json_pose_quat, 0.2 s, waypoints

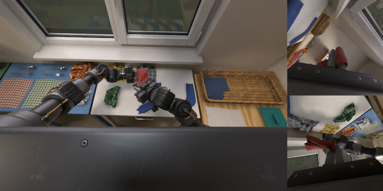R 424 38 1058, 59 56 -58, -69 73 0, 5. L 564 -6 1002, 8 -100 4, 47 8 88, 4. Base. Head 0 64. Camera 112 0 1604, 43 0 -90, 0 -100 0
{"right": {"position": [0.424, 0.038, 1.058], "rotation": [0.427, -0.327, 0.826, 0.172], "gripper": 0.005}, "left": {"position": [0.564, -0.006, 1.002], "rotation": [0.706, 0.663, 0.198, -0.147], "gripper": 0.004}, "base": [0.000, 0.000, 0.000], "head": [0.001, 1.121]}

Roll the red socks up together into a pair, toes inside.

{"right": {"position": [0.425, 0.038, 1.054], "rotation": [0.425, -0.328, 0.826, 0.170]}, "left": {"position": [0.564, -0.006, 1.003], "rotation": [0.697, 0.642, 0.251, -0.197], "gripper": 0.005}}
